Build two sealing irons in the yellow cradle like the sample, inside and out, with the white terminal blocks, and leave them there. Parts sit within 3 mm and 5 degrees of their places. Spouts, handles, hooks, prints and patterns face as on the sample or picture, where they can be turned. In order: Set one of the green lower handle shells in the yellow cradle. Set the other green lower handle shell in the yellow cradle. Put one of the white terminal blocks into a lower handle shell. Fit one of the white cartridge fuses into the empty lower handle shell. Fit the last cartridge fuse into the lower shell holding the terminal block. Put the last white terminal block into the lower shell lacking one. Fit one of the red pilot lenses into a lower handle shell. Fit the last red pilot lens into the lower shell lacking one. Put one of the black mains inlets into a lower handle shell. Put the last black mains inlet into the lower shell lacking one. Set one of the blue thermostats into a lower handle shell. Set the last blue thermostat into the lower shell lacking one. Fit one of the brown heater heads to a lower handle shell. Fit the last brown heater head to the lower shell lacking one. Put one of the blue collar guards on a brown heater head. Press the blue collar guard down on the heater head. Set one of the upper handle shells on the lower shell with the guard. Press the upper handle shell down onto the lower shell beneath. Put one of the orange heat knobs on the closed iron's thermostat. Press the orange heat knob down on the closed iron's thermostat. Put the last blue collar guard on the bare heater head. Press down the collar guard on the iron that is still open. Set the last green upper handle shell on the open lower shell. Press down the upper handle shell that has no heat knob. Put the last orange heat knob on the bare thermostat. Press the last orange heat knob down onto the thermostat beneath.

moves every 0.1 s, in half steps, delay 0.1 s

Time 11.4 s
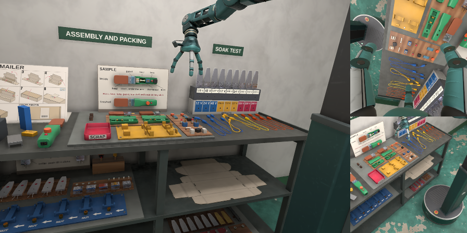C516 R515513513500600500490500599148t500416653i573542653m427542653e554435482

hold
B500500502
B500500507
B500500515
B500500524
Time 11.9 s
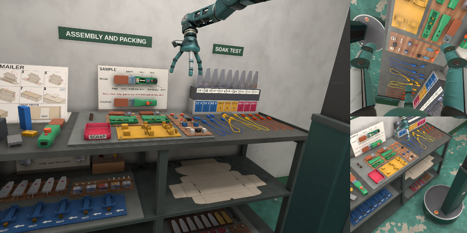C516 R513513511500600500488500599148t500416653i573542653m427542653e553435481

B500500532
R497500497 B500500539
B500500545
B500500551
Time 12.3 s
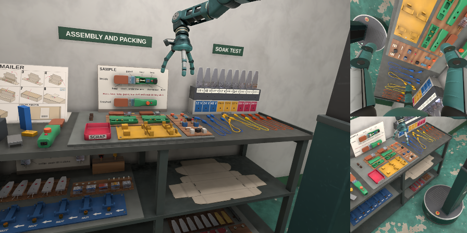C516 R503513501500600500479500598148t500416653i573542653m427542653e546436477

B500500557
B500500564
R499500498 B500500568
B500500573
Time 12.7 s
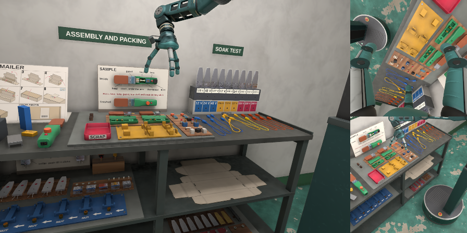C516 R487513481500600500462500593148t500416653i573542653m427542653e534436465

B500500577
B500500580
B500500583
B500500585
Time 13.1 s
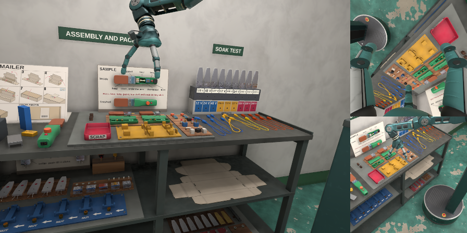C516 R471513451500600500442500582148t500416653i573542653m427542653e521436446

R501500497 B500500587
B500500587
B500500587
B500500586
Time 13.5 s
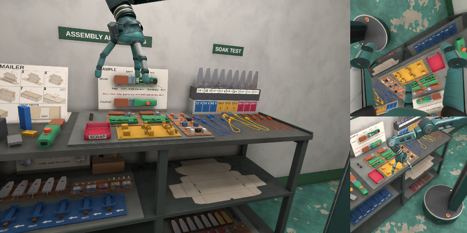C516 R462513413500600500424500564148t500416653i573542653m427542653e512435422

R500498502 B500500584
B500500582
B500500578
B500500576
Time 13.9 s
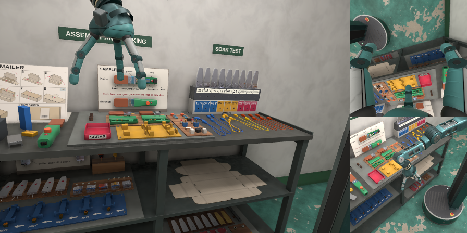C516 R463513377500600500410500544148t500416653i573542653m427542653e509435397

B500500571
B500500566
B500500560
R499500502 B500500555
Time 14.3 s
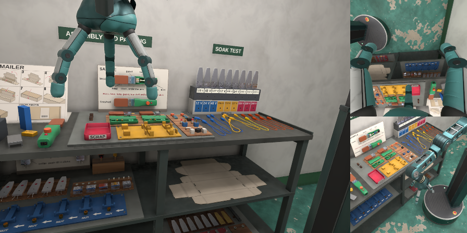C516 R471513344500600500403500523148t500416653i573542653m427542653e513435371

B500500549
B500500542
R499500502 B500500534
B500500527
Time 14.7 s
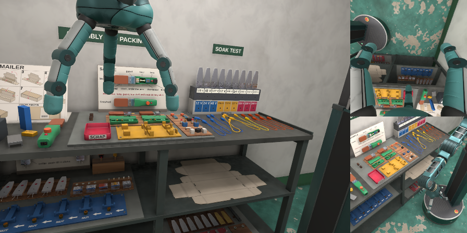C516 R478513328500600500401500511148t500416653i573542653m427542653e516436361

B500500520
B500500512
R500500504 B501500504
B509500499
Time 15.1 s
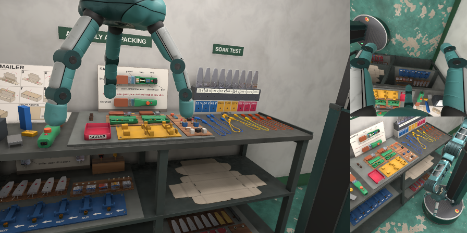C516 R482513321500600500400500506148t500416653i573542653m427542653e518436355

B523500497
B538500495
B550500493
B557499491
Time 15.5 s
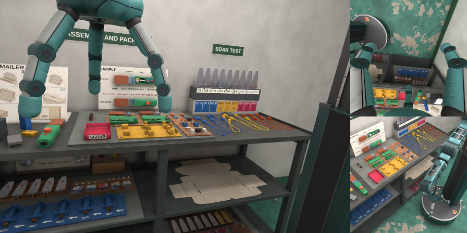C516 R472513323499600500400499507148t500416653i573542653m427542653e510435356

B560499491
B559500493
B554500495
B544500494
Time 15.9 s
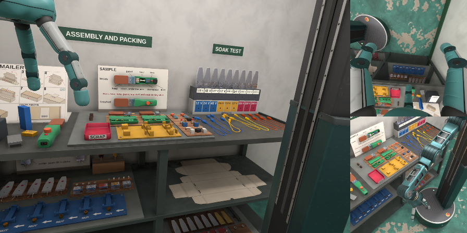C516 R443514328500600500400500509148t500416653i573542653m427542653e484435360

B530500495
B515500498
hold
R510494498 B500500500
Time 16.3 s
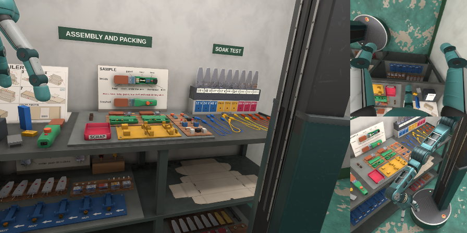C516 R431514331501600500401501510148t500416653i573542653m427542653e470435363

B501500500
B503500500
B504500500
B505500500
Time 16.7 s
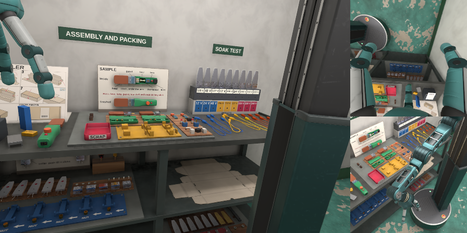C516 R432513331500600500401500510148t500416653i573542653m427542653e469436363

B506500499
B507500499
B507500499
B508500499
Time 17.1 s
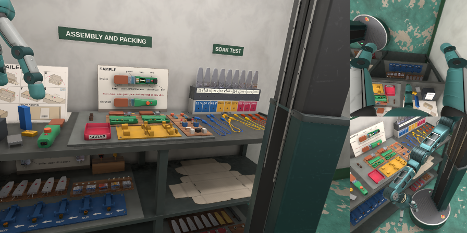C516 R428513332500600500401500511148t500416653i573542653m427542653e467436363

B509500499
B509500499
B510500499
B510500498
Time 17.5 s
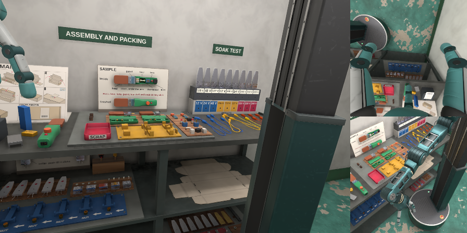C516 R424513332500600500401500511148t500416653i573542653m427542653e463436364

B511500498
B511500498
B511500499
B511500499
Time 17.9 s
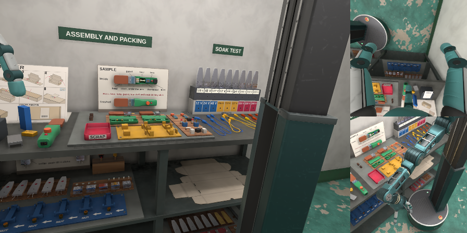C516 R420513334500600500401500511148t500416653i573542653m427542653e458436365

R500500500 B511500499
B511500498
B511500498
B511500499
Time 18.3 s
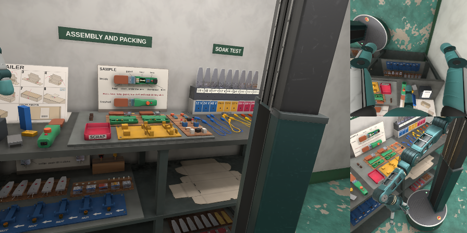C516 R415513335500600500401500512148t500416653i573542653m427542653e454436366

B510500499
B510500499
B509500499
B509500499
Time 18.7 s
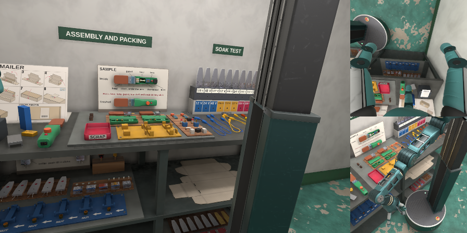C516 R410513336500600500401500512148t500416653i573542653m427542653e449436367

B508500499
B508500499
B507500499
B506500499
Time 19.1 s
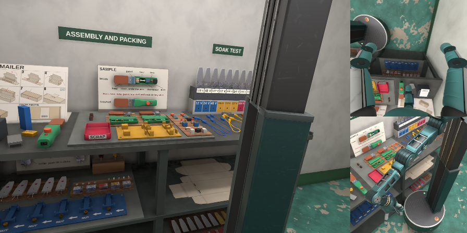C516 R406513336500600500401500512148t500416653i573542653m427542653e445436367

B505500499
B504500499
B504500500
hold
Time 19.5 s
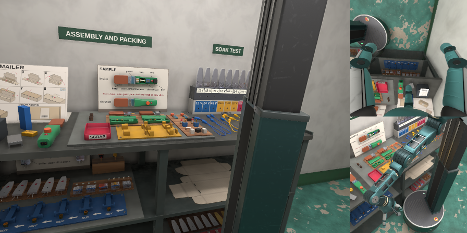C516 R404513337500600500401500513148t500416653i573542653m427542653e443436368

hold
hold
hold
hold
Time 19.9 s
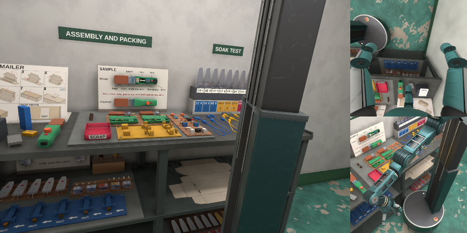C516 R404513337500600500401500513148t500416653i573542653m427542653e443436368

hold
hold
hold
hold
hold
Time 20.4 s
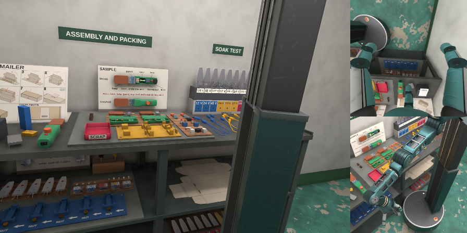C516 R404513337500600500401500512148t500416653i573542653m427542653e443436368

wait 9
B500500499
B500500493
B500500481
R499500502 B500500466
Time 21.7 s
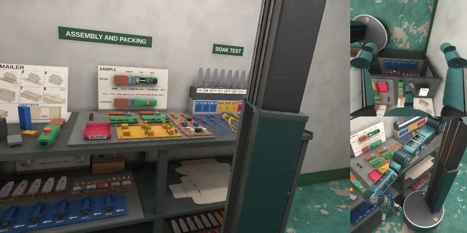C516 R403513340500600500401500515148t500416653i573542653m427542653e442436370

B500500453
R498500506 B500500443
B500500435
B500500428
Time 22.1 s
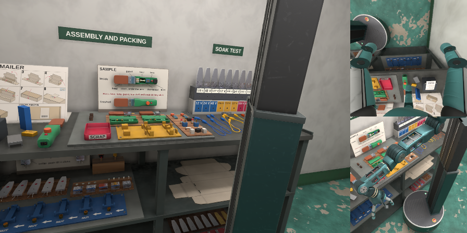C516 R394513362500600500405500530148t500416653i573542653m427542653e438436386

B500500424
R502498500 B500500421
B500500421
R500500502 B500500424
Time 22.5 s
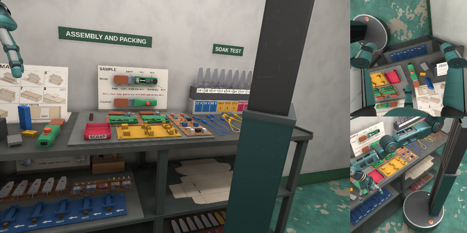C516 R388513396500600500414500551148t500416653i573542653m427542653e436435409

B500500429
B500500436
B500500445
B500500457
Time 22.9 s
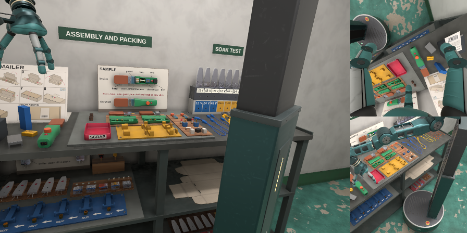C516 R389513422500600500424500565148t500416653i573542653m427542653e438436425

R499498496 B500500469
B500500482
R499500496
hold
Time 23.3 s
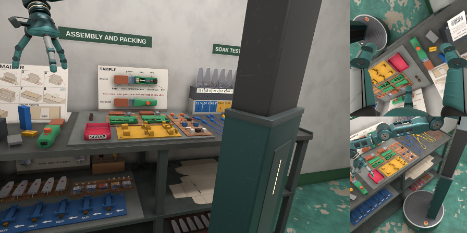C516 R391513434500600500430500571148t500416653i573542653m427542653e440436435

hold
hold
hold
hold
E495500
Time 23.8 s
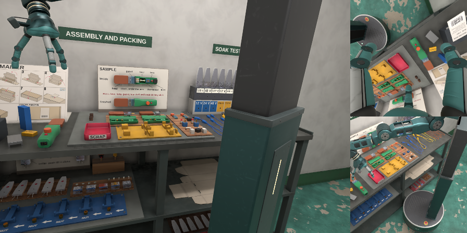C516 R391513434500600500429500571148t500416653i573542653m427542653e440436434

E475502
E444505
E409508
E381510
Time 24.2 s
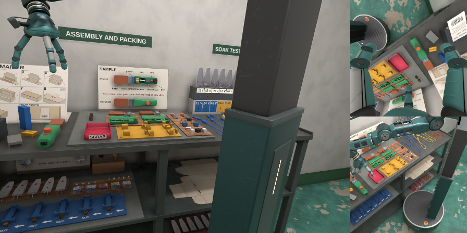C516 R391513433500600500429500571148t500416653i573542653m427542653e440436434

E365511
E365511
E381510
E411507
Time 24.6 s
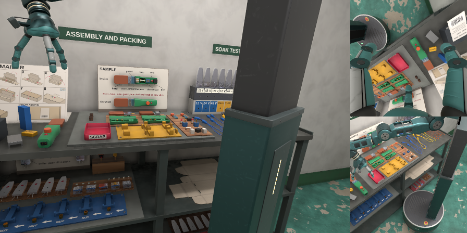C516 R391513434500600500429500571148t500416653i573542653m427542653e440436434

hold
hold
hold
hold
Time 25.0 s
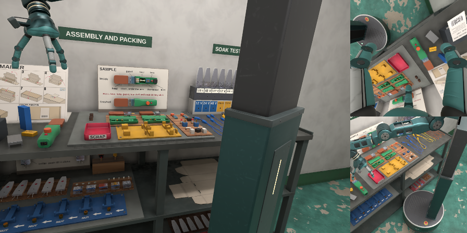C516 R391513434500600500429500571148t500416653i573542653m427542653e440436434

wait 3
Rt500501499i497498500m503498500
Rt500513504i486492504m514492504
Rt500524506i484491504m516491504
Rt500523505i484491503m516491503
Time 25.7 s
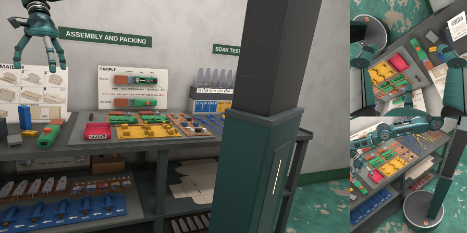C516 R391513434500600500429500571126t500429656i562536656m438536656e440436434

Rt500515502i489493501m511493501
Rt500510500i491495500m509495500
Rt500508499i493496499m507496499
Rt500508499i493496499m507496499
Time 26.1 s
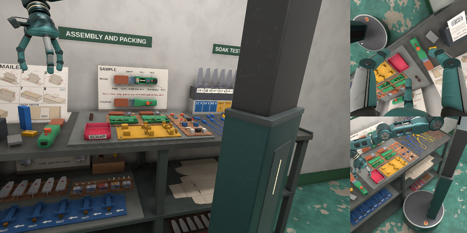C516 R391513434500600500429500571094t500447658i549528656m451528656e440436434

Rt500510497i494496498m506496498
Rt500511497i494497498m506497498
Rt500511496i495497498m505497498
Ri496498498m504498498
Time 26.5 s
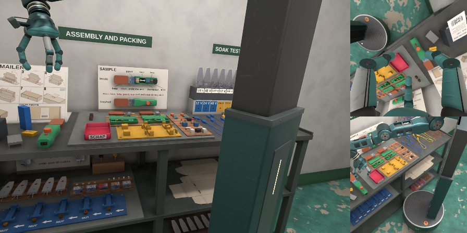C516 R391513434500600500429500571076t500458655i542524654m458524654e440436434

hold
R498502504
R496510514500498504500
R493520530502494510500
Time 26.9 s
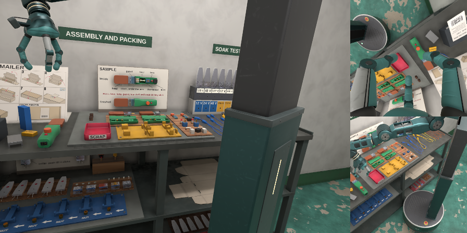C516 R391514435499600500429499570068t500463653i539522653m461522653e441438435

R489528548502490514500
R486538564503486519500
R488548580505484522500
R491554593506480525500
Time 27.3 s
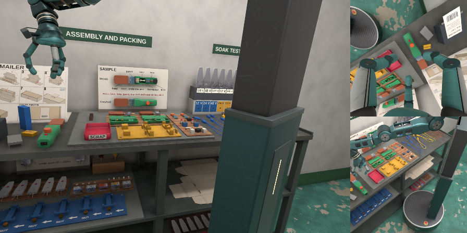C516 R388520445488599501424490565068t500463653i539522653m461522653e442442439

R497558604510474526500
R505560614513468525500e538562546
R518562620515464524500e543570546
R533566622517460521500e550568545
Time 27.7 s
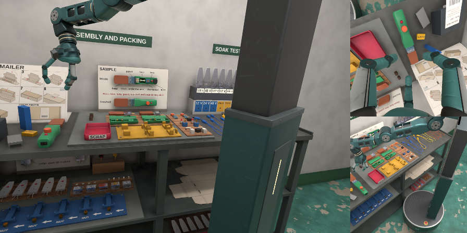C516 R388533467470595504416472547068t500463653i539522653m461522653e448452448

R550566623520456518500e556572547
R566568622521452512500e564572538
R582566614523450508500e568572535
R599564606522448501500e573570528
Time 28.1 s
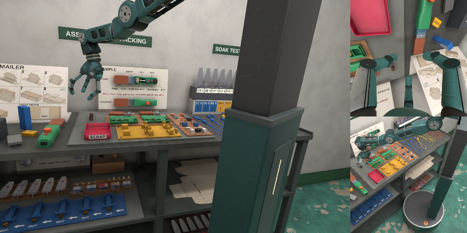C516 R399547493458591504410458513068t500463653i539522653m461522653e459466458

R615562596522446495500e574568520
R625560583521446488500e576566512
R634556572519448482500
R638550560517452477500
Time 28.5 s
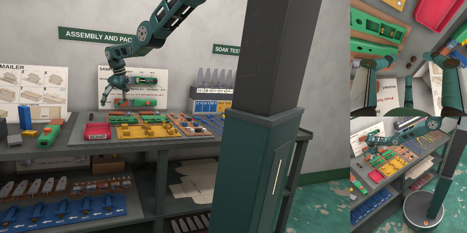C516 R424560513461592501411463472068t500463653i539522653m461522653e475480463

R638546549514454473500
R636540539512458473500
R627530531509462471500
R615524521506468472500
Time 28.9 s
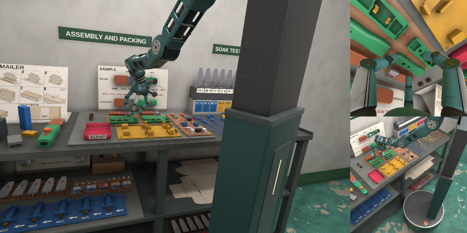C516 R453569523479598500421483442068t500463653i539522653m461522653e489490462

R600518517504474476500
R584514509503478479500
R563508506501484483500
R540504503501490487500
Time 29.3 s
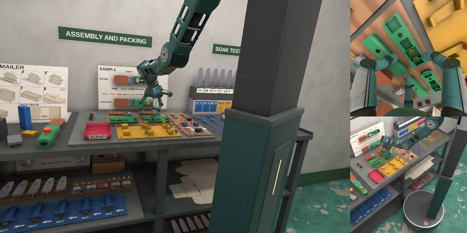C516 R474572526496600500432497427068t500463653i539522653m461522653e498496460

R521502503
R506502501501498498500
hold
hold
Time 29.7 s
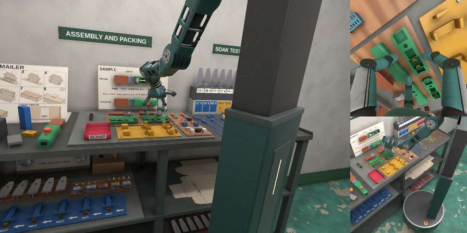C516 R478573526500600500434500425068t500463653i539522653m461522653e500498458

hold
R501512498
R500524500
R500528500500502500500
R499524502
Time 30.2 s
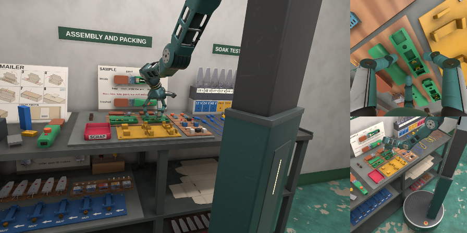C516 R478575526500600500434500425068t500463653i539522653m461522653e499497459

R498516499
R498506499
hold
hold
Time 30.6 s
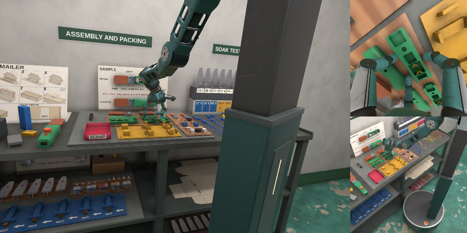C516 R478579526500600500433500425068t500463653i539522653m461522653e498496461

Rt500509500i495497500m512493500
hold
hold
hold
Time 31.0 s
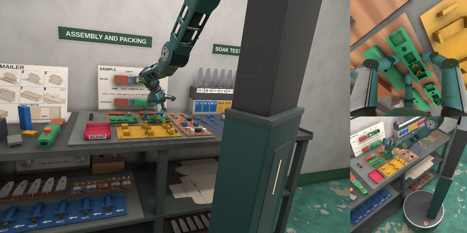C516 R478579526500600500433500425055t500470653i536521653m469518653e498496461

Rt500503500i497498500
Rt500504499i495497500
Rt500505498i494497499
Ri493496499
Rt500504498i493496498
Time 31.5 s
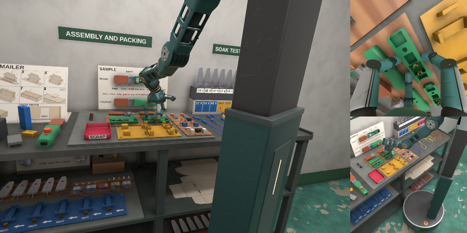C516 R478579526500600500433500425050t500473653i534520653m472516653e498496461

Ri492496497m502499499
hold
hold
R500486500
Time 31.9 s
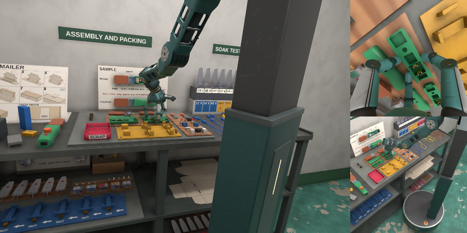C516 R478579526500600500433500425049t500473652i534519652m473516652e498496461

R502472496
R503460473
R507452446
R509458423
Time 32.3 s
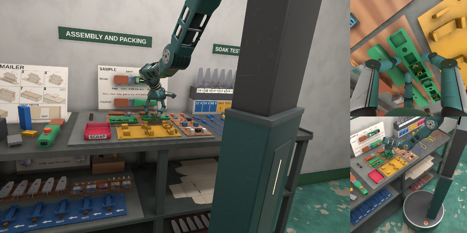C516 R478573523500600500433500425049t500473652i534519652m473516652e502501453

R509472412498502499500
R509492421
R507508442
R503518469
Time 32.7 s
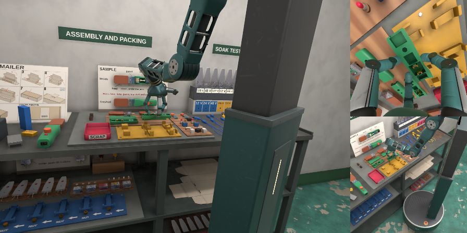C516 R480568508500600500433500426049t500473652i534519652m473516652e507507442

R500522489
hold
R500506500
hold
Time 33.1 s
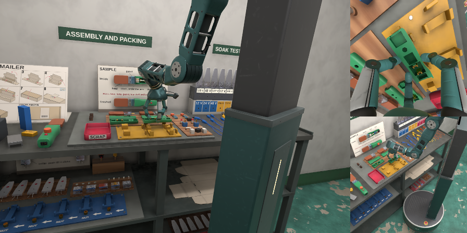C516 R480571504500600499433500426049t500473652i534519652m473516652e509508439

hold
R500504500
R500508500502498501500
R500512500
